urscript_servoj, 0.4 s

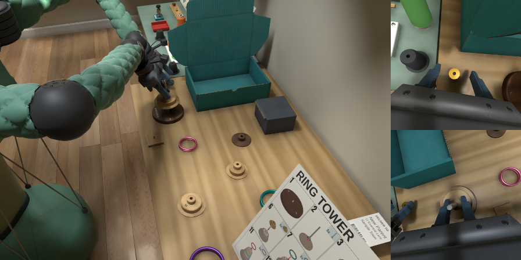R joints 100 5 -106 108 -116 71 91, 660 263 100, 47 17 -87, 33 -94 0, 25. L joints 91 84 -109 133 -139 65 -102, 619 463 35, 57 15 -81, 26 -97 0, 70. Torso joints 554. Base. Camera 963 -679 816, -15 72 -68, 98 18 -2
servoj([1.7455, 0.0872, -1.8435, 1.8774, -2.0303, 1.2350, 1.5916]) # right
rq_move(197) # right
servoj([1.5811, 1.4727, -1.9015, 2.3282, -2.4326, 1.1345, -1.7827]) # left
rq_move(93) # left
set_torso([0.554])
set_base([0.000, 0.000, 0.0000])

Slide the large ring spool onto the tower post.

servoj([1.7145, 0.0774, -1.8782, 1.8672, -2.0747, 1.2130, 1.6130]) # right
rq_move(139) # right
servoj([1.5819, 1.4735, -1.9009, 2.3291, -2.4319, 1.1350, -1.7832]) # left
